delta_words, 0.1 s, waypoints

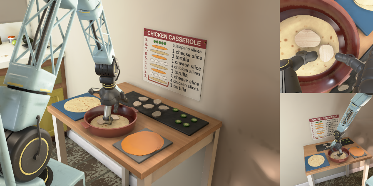R -117 613 1122, 5 97 22, 24 -23 94, 45, tips 0 -35 158, 30 122 159, 0 33 160, -30 119 162. Base. Camera 1496, 1 40 92, 100 -2 0

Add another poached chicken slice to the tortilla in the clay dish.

Rt500500500i500504496m500500500r500503497 B499500500
